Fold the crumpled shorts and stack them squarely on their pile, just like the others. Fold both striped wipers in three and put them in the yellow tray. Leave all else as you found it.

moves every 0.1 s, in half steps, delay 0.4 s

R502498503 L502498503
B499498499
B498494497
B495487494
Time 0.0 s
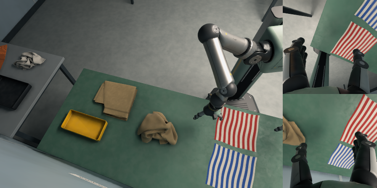C561 R568769350501600500600499506126t500425645i523574647m500574647r477574647e560669421 L675763327500600500400500494126t500576645i523426647m500426647r477426647e741672360

B492480491
B490473488
B488468486
B486462483
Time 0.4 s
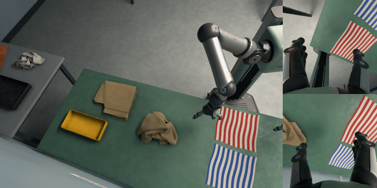C561 R567769352500600500600500505126t500425645i523574647m500574647r477574647e559669422 L673763328500600500400500495126t500576645i523426647m500426647r477426647e739672360

B484458481
B481453478
B479449477
B478444475
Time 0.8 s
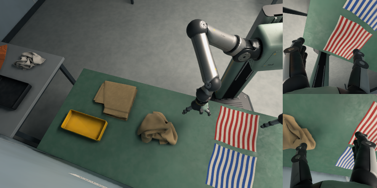C561 R550769361501600500600499502126t500425645i523574647m500574647r477574647e547669430 L655763332500600500400500499126t500576645i523426647m500426647r477426647e725672362

B478442474
B476439472
B476439472
B475437471
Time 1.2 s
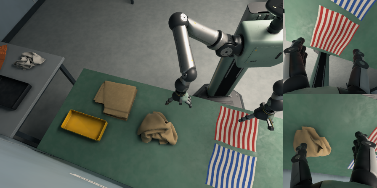C561 R523769377501600500600499495126t500425645i523574647m500574647r477574647e526669446 L627763342500600500400500505126t500576645i523426647m500426647r477426647e699672367

R504496502 L504498502 B475437471
B475437471
B476438472
B476440473
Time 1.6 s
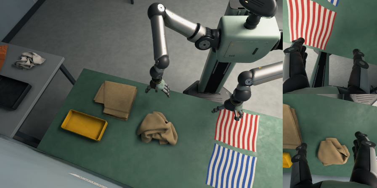C561 R491769401501600500599499486126t500425645i523574647m500574647r477574647e500669468 L591763357500600500401500514126t500576645i523426647m500426647r477426647e666672376

B477443474
B479446475
B481450477
B482454479
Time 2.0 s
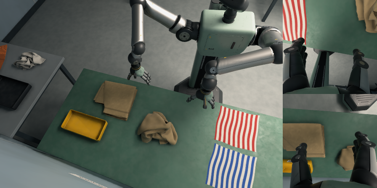C561 R460769427501600500598499478126t500425645i523574647m500574647r477574647e474669494 L556763375500600500402500522126t500576645i523426647m500426647r477426647e632672387

B484460482
B486464484
B489470486
B491475488
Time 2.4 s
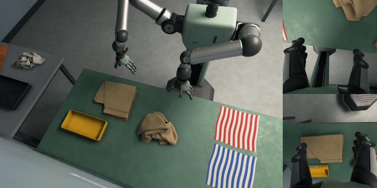C561 R436769452501600500596499471126t500425645i523574647m500574647r477574647e454669518 L527763393500600500404500529126t500576645i523426647m500426647r477426647e604672400

B493482492
B496489495
B498495498
hold
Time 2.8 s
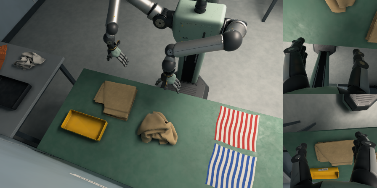C561 R421769469501600500594499466126t500425645i523574647m500574647r477574647e442669535 L510763406500600500406500534126t500576645i523426647m500426647r477426647e585672410

hold
hold
hold
hold
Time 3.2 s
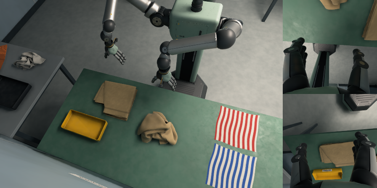C561 R417769474501600500594499465126t500425645i523574647m500574647r477574647e438669541 L505763410500600500406500535126t500576645i523426647m500426647r477426647e579672413

R504490502e498494497 L503490501e496494500
R504476500e498480497 L504476500e497480499
R503460501e500464496 L504462500e497466502
R504450502e501456497 L504452502e498458504
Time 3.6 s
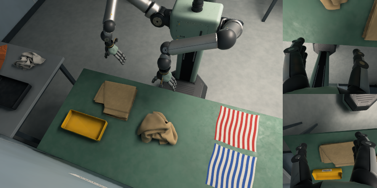C561 R417769474501600500594499465126t500425645i523574647m500574647r477574647e438669541 L505763410500600500406500535126t500576645i523426647m500426647r477426647e579672413

R504446502e501456497 L504448502e496456505
R502454503e498460497 L504454502e497460502
R501458502e497460495 L503458501e496462500
R502458499e497460495 L503458501e496460500
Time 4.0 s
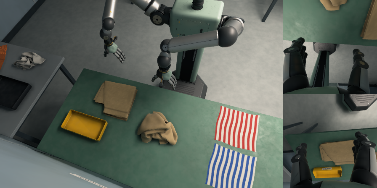C561 R417763474501600500594499465126t500425645i523574647m500574647r477574647e438665542 L505757409500600500406500535126t500576645i523426647m500426647r477426647e579668414

R503456501e499458494 L503456501e495460503
R504458502e498460497 L504458502e496462500
R504462502e495462496 L504464502e495464499
R503472501e491468494 L504472502e493468497
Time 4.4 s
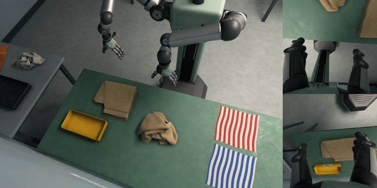C561 R417753474501600500594499465126t500425645i523574647m500574647r477574647e439655542 L505747409500600500406500535126t500576645i523426647m500426647r477426647e579658414

R503486501
hold
hold
hold
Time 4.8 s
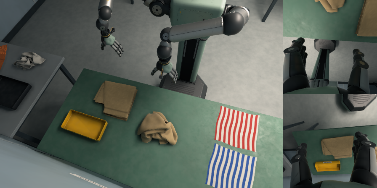C561 R417745474500600500594499465126t500425645i523574647m500574647r477574647e438646542 L505739409500600500406500535126t500576645i523426647m500426647r477426647e579649414

hold
hold
B506500500
B517500500
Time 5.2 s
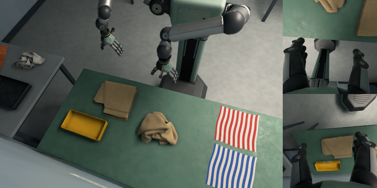C561 R417744474501600500594499465126t500425645i523574647m500574647r477574647e438644541 L505739409500600500406500535126t500576645i523426647m500426647r477426647e579647413

B529500499
R499502491 B538500499
B545500499
L501500497 B549500499
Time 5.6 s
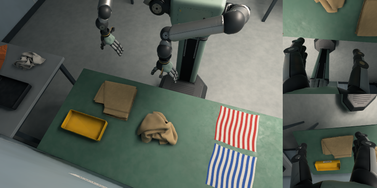C561 R417744473500600499594499465126t500425645i523574647m500574647r477574647e438644541 L505738409500600500406500535126t500576645i523426647m500426647r477426647e579647413

B550500498
B548500498
B543500499
B537499500
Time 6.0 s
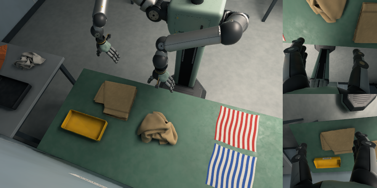C561 R410744456501600500594499465126t500425645i523574647m500574647r477574647e432644526 L498739391500600500406500535126t500576645i523426647m500426647r477426647e573648398

B527499500
B514500499
hold
hold
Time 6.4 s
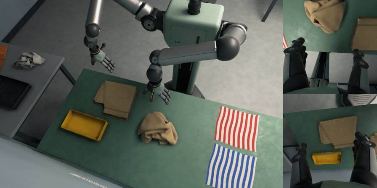C561 R403744438501600500594499465126t500425645i523574647m500574647r477574647e425644508 L491739373500600500407500536126t500576645i523426647m500426647r477426647e566647379

hold
hold
hold
hold
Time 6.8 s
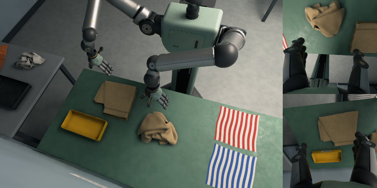C561 R401744433501600500593499464126t500425645i523574647m500574647r477574647e423644502 L489739368500600500407500536126t500576645i523426647m500426647r477426647e563647371

hold
hold
hold
hold
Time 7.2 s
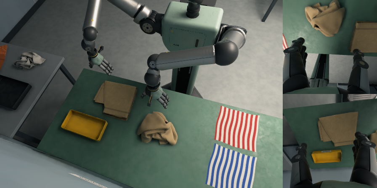C561 R401744433501600500593499464126t500425645i523574647m500574647r477574647e422644501 L489739368500600500407500536126t500576645i523426647m500426647r477426647e563647372

L506508482
L509520464
L514530449
L516534438
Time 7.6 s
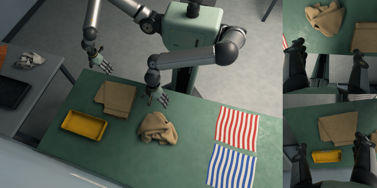C561 R402744434501600500593499464126t500425645i523574647m500574647r477574647e423644501 L489738369500600500407500536126t500576645i523426647m500426647r477426647e563647372

L520538429
L521540424
L521542424
L519542423
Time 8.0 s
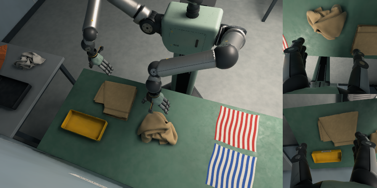C561 R401744433501600500593499464126t500425645i523574647m500574647r477574647e422644501 L490743360500600500407500536126t500576645i523426647m500426647r477426647e563650370

L519544423
L520542425
L520540425498498501500
L520540425
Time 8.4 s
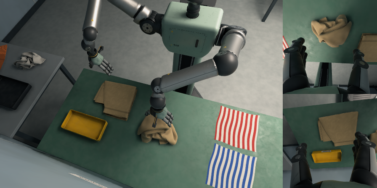C561 R401744433501600500593499464126t500425645i523574647m500574647r477574647e423644501 L494753343500600500407500536126t500576645i523426647m500426647r477426647e564656366

L519538432e476558491
L516534441e475562494
L512526455e474554500
L511516468
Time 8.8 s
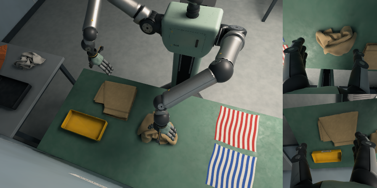C561 R401744433501600500593499464126t500425645i523574647m500574647r477574647e423644501 L498762326500600500406500535126t500576645i523426647m500426647r477426647e561664363

L507506484
hold
L504498502
hold
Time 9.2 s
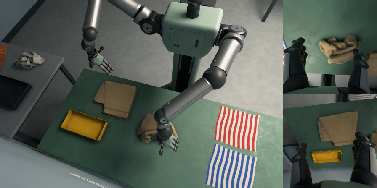C561 R401744433501600500593499464126t500425645i523574647m500574647r477574647e423644501 L500769314500600500406500535126t500576645i523426647m500426647r477426647e557676361

hold
hold
L505498504
L508498505
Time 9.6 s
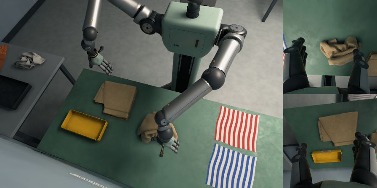C561 R401744434501600500593499464126t500425645i523574647m500574647r477574647e423644501 L500770312500600500406500535126t500576645i523426647m500426647r477426647e557677362

hold
hold
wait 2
R502500503
R502502503498502497500
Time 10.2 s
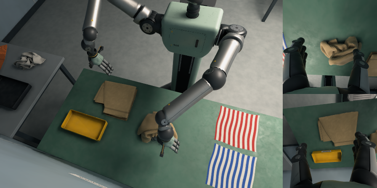C561 R401744434501600500593499464126t500425645i523574647m500574647r477574647e423644501 L501770313500600500406500535126t500576645i523426647m500426647r477426647e558677361

R502504503497502495500
R500508504493502493500e487526513
R501514506492504491500e484536519
R501518506493504488500e484538519
R505522504492504486500e481546519
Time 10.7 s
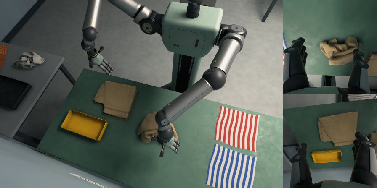C561 R401745434502600499593498464126t500425645i523574647m500574647r477574647e422645502 L501770313500600500406500535126t500576645i523426647m500426647r477426647e557677361

R507526500490504483500e479554520
R511532495489502481500e477560516
R515536491488500480500e475566513
R521540485488498480500e474574507
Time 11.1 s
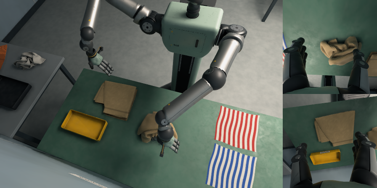C561 R401748434509599494592490462126t500425645i523574647m500574647r477574647e420651506 L501770313500600500406500535126t500576645i523426647m500426647r477426647e557677361

R529542478486496478500e474580500
R537544468485494476500e474586492
R544544457484490474500e473588479
R549542449485486476500e473586467
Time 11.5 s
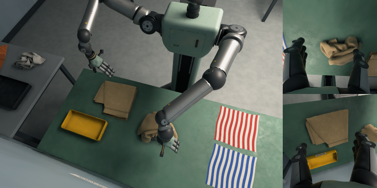C561 R403755433523596485589473462126t500425645i523574647m500574647r477574647e416663511 L501770313500600500406500535126t500576645i523426647m500426647r477426647e557677361

R556538442486484478500e475582455
R563534434486480478500
R567526429486478481500
R571520428487474482500e486560424
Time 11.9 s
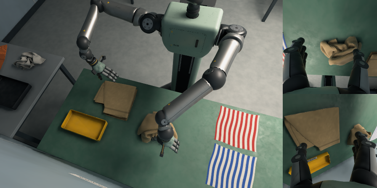C561 R410765426541588477584454470126t500425645i523574647m500574647r477574647e410681510 L501770313500600500406500535126t500576645i523426647m500426647r477426647e557677361

R572512426487472487500e485544411
R571506421488468491500e489530397
R569504425488466496500e493522392
R562500429488464503500e501510394
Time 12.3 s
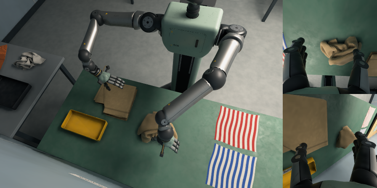C561 R423772411558578476578438488126t500425645i523574647m500574647r477574647e406697498 L501770312500600500406500535126t500576645i523426647m500426647r477426647e558677361

R555500433485462509500e505498394
R544500438484458517500e514480396
R533500442481456523500e516470399
R519496444480456529500e520464406
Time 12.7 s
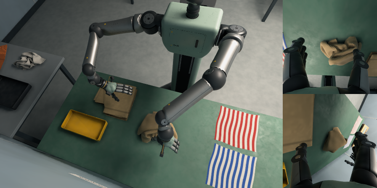C561 R438774395569571484572432512126t500425645i523574647m500574647r477574647e404704478 L501770312500600500406500535126t500576645i523426647m500426647r477426647e558677361

R510494447480456533500e523456411
R499492449482456536500e531450416
R488486453484458535500e530446426
R481482458484462535500e532446441
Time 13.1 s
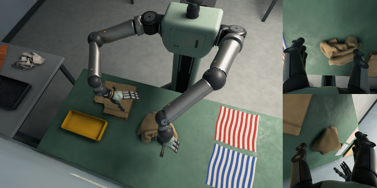C561 R448775381564577497571443542126t500425645i523574647m500574647r477574647e406701457 L501770312500600500406500535126t500576645i523426647m500426647r477426647e558677361

R476476461486464534500e536448443
R474474465490466534500e534452451
R472468466491470531500e536448455
R473470472492474529500e532456464
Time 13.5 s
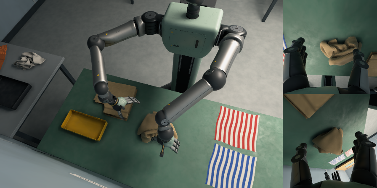C561 R447774370542591503563468571126t500425645i523574647m500574647r477574647e411690440 L501770312500600500406500535126t500576645i523426647m500426647r477426647e558677361

R477470477494480525500e527466472
R480474482496484521500e525474475
R482478485496488516500e521478480
R490484492497492511500
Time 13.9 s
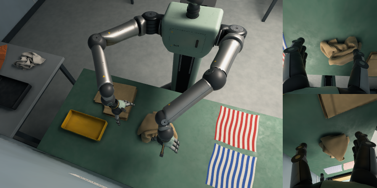C561 R440769361518598503548489587126t500425645i523574647m500574647r477574647e418679431 L501770313500600500406500535126t500576645i523426647m500426647r477426647e558677361

R497490495499496505500
hold
hold
hold
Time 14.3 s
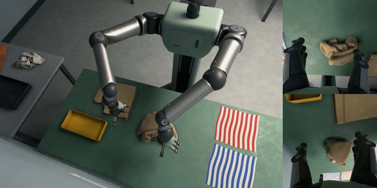C561 R434764356503600501537499593126t500425645i523574647m500574647r477574647e422672427 L501770312500600500406500535126t500576645i523426647m500426647r477426647e558677361

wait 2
R505496504
hold
R505496504
hold
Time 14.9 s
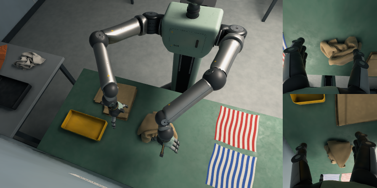C561 R433763355500600500535500594126t500425645i523574647m500574647r477574647e423671427 L501770312500600500406500535126t500576645i523426647m500426647r477426647e558677361

hold
R507502496t500501500i500499500m500499500r500499500 L503506505500502500500t500498500i500502500m500502500r500502500
R511508491t500505500i500495500m500495500r500495500 L503514510t500495500i500505500m500505500r500505500
R515514486t500508500i500492500m500492500r500492500 L503522512500504500500t500492500i500508500m500508500r500508500
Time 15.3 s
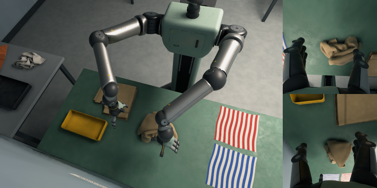C561 R434763356500600500535500594126t500425645i523574647m500574647r477574647e423671427 L501770312500600500406500535126t500576645i523426647m500426647r477426647e558677361

R517518482t500510500i500490500m500490500r500490500 L503526512500506500500t500490500i500510500m500510500r500510500
R520522479t500510500i500490500m500490500r500490500 L502530515500506500500t500490500i500510500m500510500r500510500e497534495
R520522479t500508500i500490500m500490500r500490500 L502534515500506500500t500491500i500511500m500511500r500511500e499536494
R520522479t500507499i500489499m500489499r500489499 L504534514500508500500t500493500i500511500m500511500r500511500
